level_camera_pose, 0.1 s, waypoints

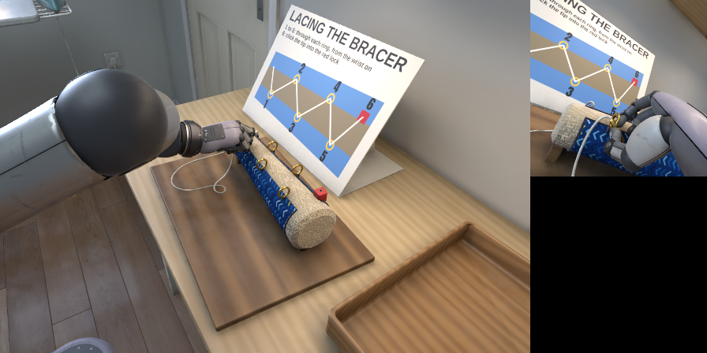R -42 420 605, 39 80 45, 87 -48 8, 0, tips 15 34 90, 15 50 91, 6 37 56, -8 35 50. Base. Camera 509, 1 63 77, 100 -1 0
R490605401539580545587452508000t500500500i500500500m500500500r500500500 B500500500

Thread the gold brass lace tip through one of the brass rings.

R490605401540580546587452508001t501503499i500497499m500500501r500499500 B501500500
